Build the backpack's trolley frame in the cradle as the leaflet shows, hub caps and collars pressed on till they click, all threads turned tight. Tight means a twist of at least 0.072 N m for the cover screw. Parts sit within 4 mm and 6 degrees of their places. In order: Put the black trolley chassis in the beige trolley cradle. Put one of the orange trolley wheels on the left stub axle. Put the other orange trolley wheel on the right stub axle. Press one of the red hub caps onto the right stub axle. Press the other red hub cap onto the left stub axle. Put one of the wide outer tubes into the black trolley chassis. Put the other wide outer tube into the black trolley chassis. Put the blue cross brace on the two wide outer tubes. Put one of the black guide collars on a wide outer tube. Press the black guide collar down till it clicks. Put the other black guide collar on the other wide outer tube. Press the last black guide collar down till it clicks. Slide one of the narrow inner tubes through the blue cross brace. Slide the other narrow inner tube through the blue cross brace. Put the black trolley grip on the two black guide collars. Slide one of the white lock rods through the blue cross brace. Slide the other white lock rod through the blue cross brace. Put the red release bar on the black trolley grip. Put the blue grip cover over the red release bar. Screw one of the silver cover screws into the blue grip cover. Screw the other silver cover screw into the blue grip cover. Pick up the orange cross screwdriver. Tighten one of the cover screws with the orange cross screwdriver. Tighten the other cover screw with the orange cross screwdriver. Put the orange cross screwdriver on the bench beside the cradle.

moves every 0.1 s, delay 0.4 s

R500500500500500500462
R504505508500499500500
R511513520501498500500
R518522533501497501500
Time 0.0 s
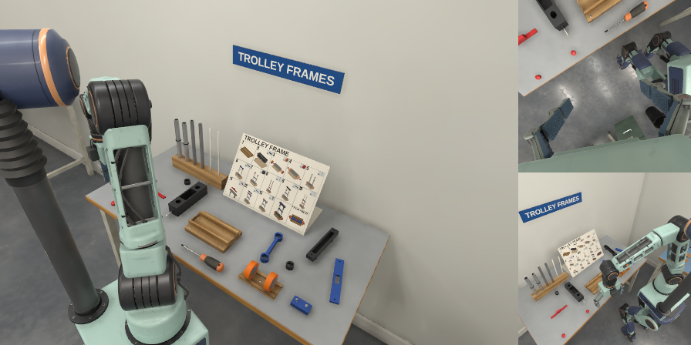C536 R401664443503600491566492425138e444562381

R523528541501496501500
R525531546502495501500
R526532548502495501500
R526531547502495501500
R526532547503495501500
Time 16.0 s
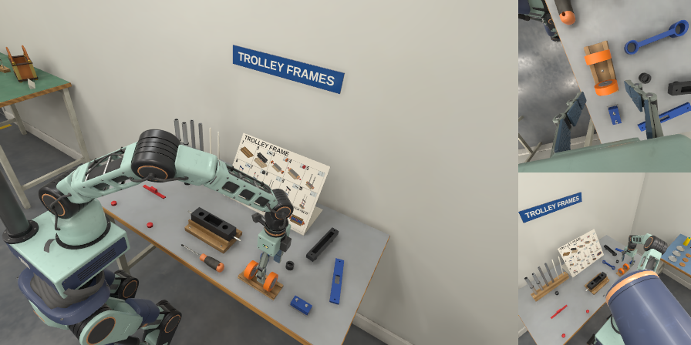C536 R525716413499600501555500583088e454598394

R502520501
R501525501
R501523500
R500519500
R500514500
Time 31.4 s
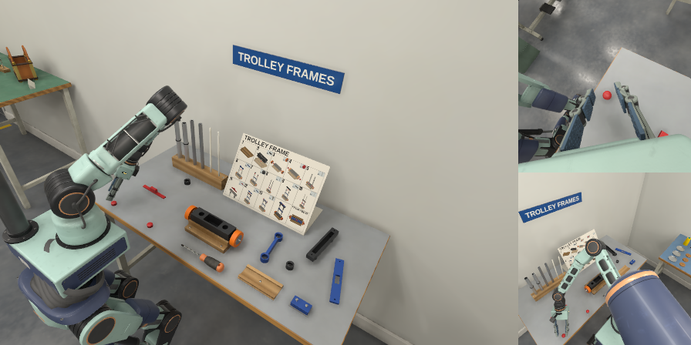C536 R359724509448585490480500598046e440603471

R501515500
R500511500
R500506500
R501503500
hold
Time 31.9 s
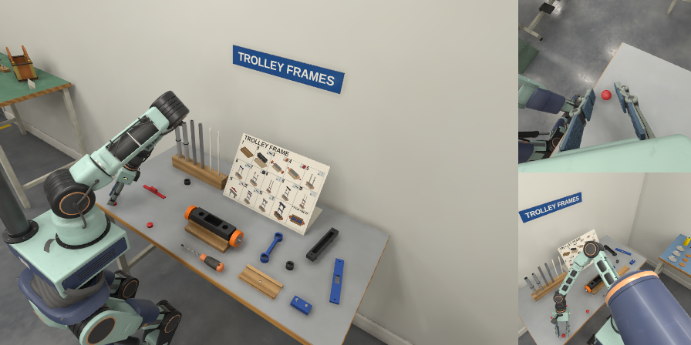C536 R359732509448584490480500598046e441610475

hold
R500500500500500500465
hold
hold
hold
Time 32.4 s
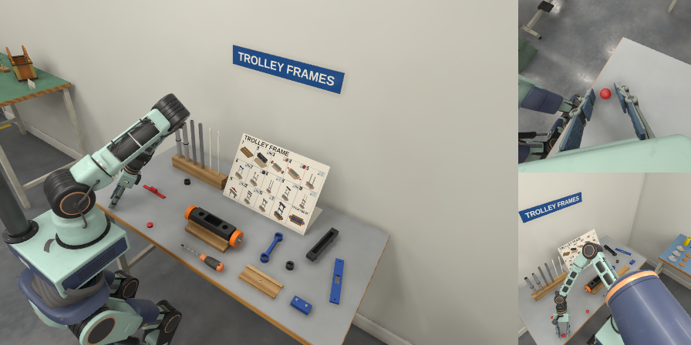C536 R359735509448585490480500598046e441611476

hold
hold
hold
hold
hold
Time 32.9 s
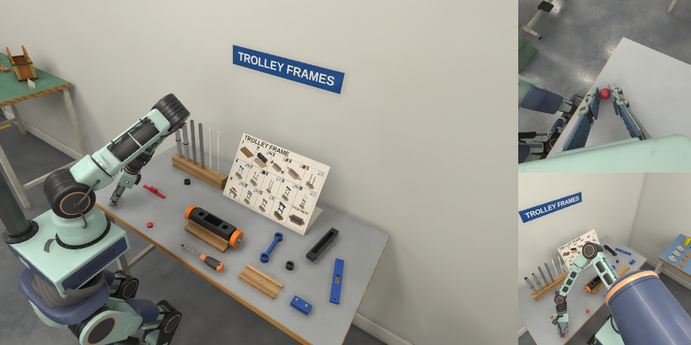C536 R359735509448585490480500598023e441611476

hold
R504485500499500499500
R512473499496501496500
R532479496487503485500
R551493494479506475500
R560497493476508469500
R563497491477508465500
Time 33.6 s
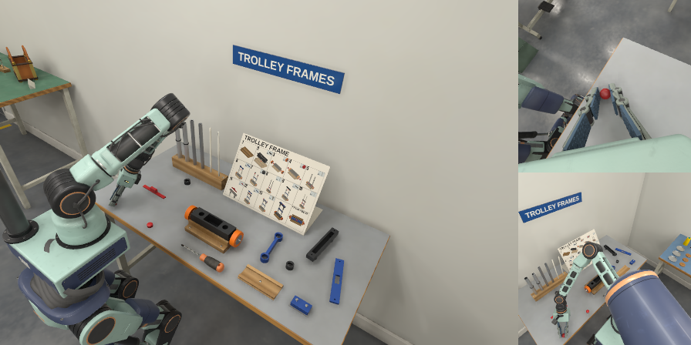C536 R360731509449585489481501598023e440606473

R563496490480508462500
R563495489483507461500
R563498487486507459500e461513529
R562503486488506458500
R561509487491503458500
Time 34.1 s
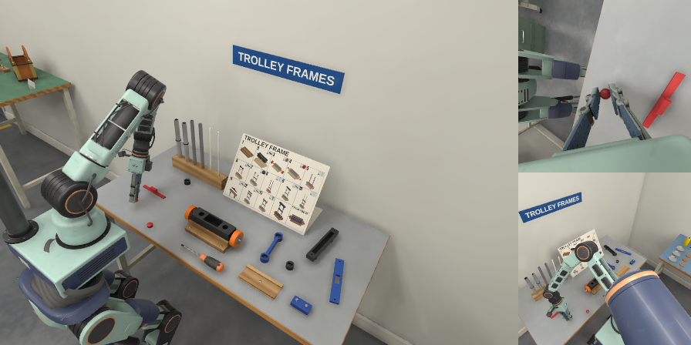C536 R389726506493592461504539592023e416595483

R558512487493501460500
R547509487496500470500
R536506487498499482500
R519503492500499492500
R506501497
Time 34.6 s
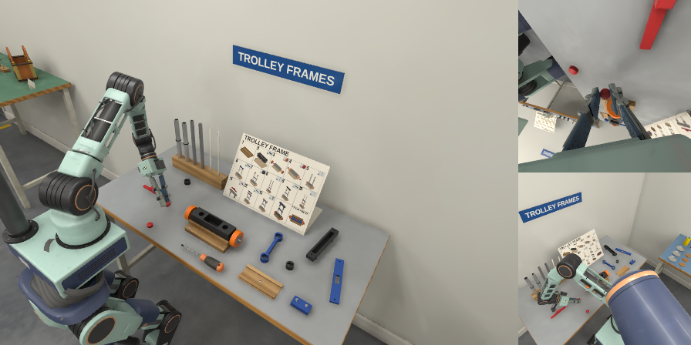C536 R423728501549566442546537581023e397608498

hold
hold
R502501499
R505501497
R508500494
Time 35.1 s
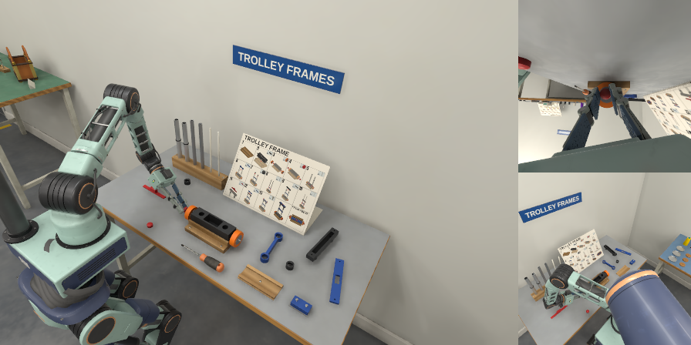C536 R435730497563552442553526581023e394614501

R510499493
R511500492
R510500492
R510500493
R510500493
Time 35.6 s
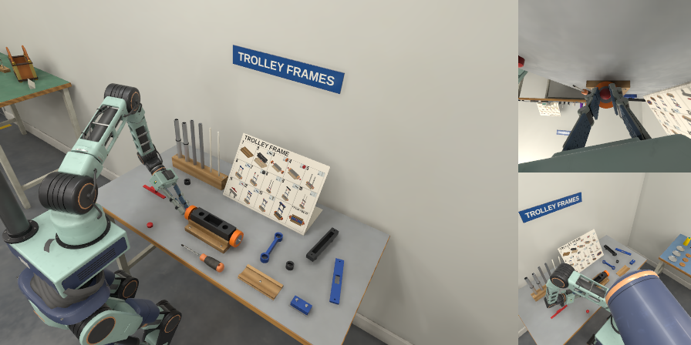C536 R439730495563552442553526581023e396613501

hold
hold
R506500496
R502500499
R499500501
R498500502499500499500
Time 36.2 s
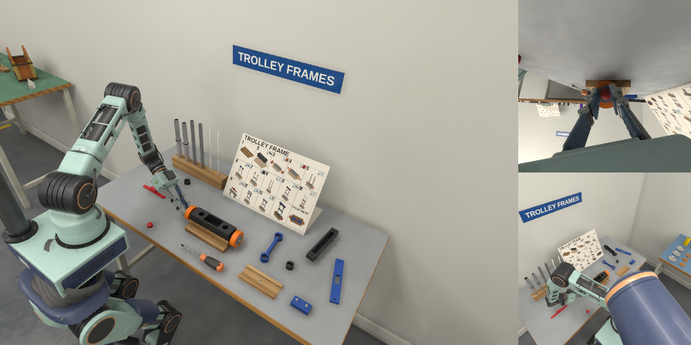C536 R439730495562553442553526581023e396612500

R497500502
hold
hold
R498500502500500500515
hold
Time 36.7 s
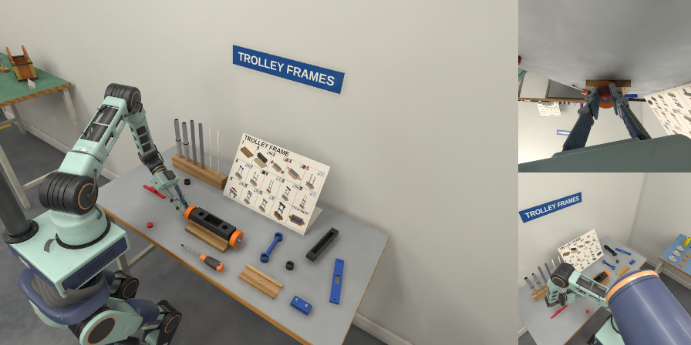C536 R438730495563551441553526580023e396613501

hold
hold
hold
hold
R490500507
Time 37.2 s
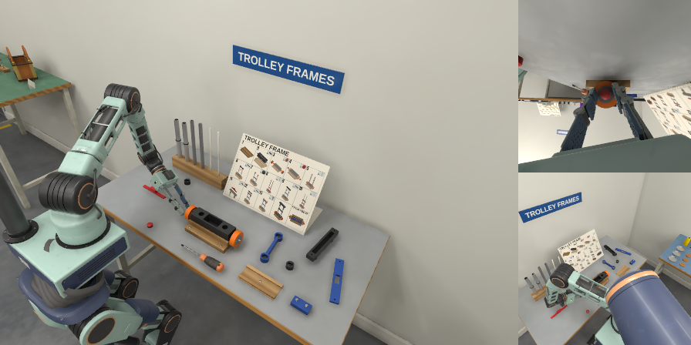C536 R438730496563551442553526580038e395613501

R479500512502500501508
R474498508510501506500
R476497498520502512500
R481496490527504517500
R483496486528505520500
R485496485529506521500
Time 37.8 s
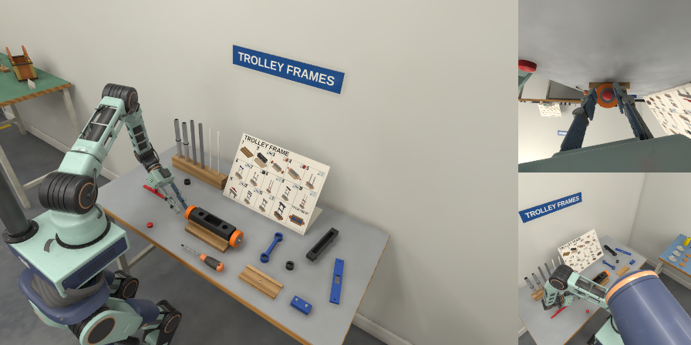C536 R430730499561557445553524582045e393610500

R485496485528506521500
R487497487523506519500
R490497491517505515500
R495499496509503508500
hold
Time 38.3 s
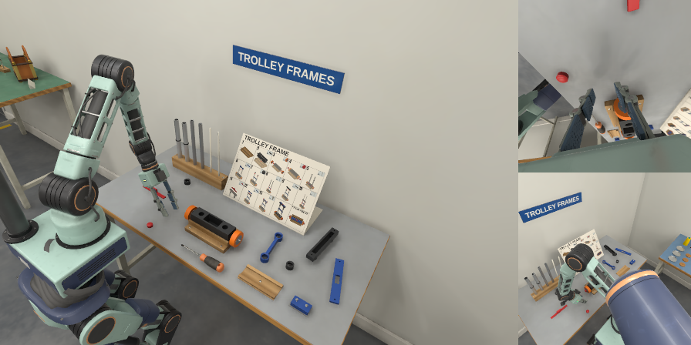C536 R420728491524596484556499583046e403579474

hold
hold
R500500499
hold
R500498500
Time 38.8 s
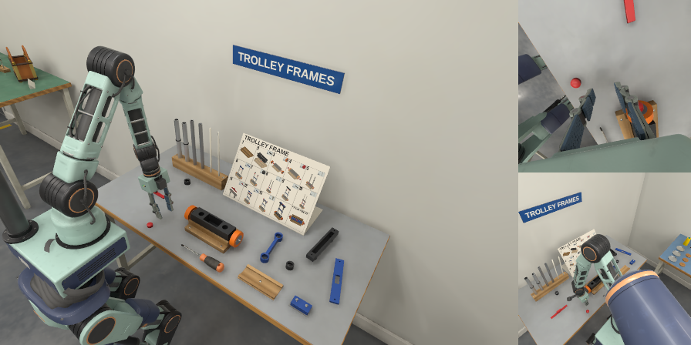C536 R419727489513599495559496580046e408574465

R500493500e504494498
R500486500e504486499
R500479500e502480498
R500474500e500476494
R500476500e500477496
R500479500e500479499
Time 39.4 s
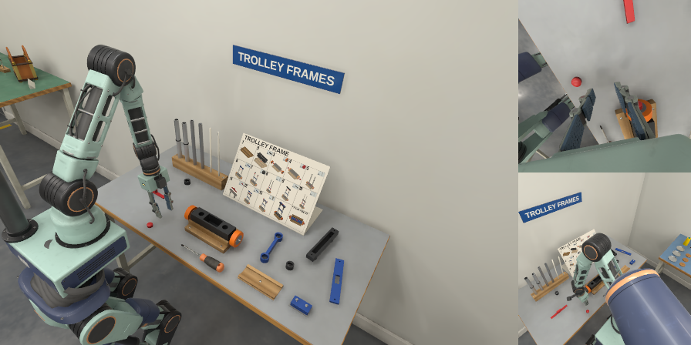C536 R419724489513599495559496580046e409571464

R500481500e501480500
R500481500e500480501
R500480500e500480501
R500480501e500479500
R500481500e500481501
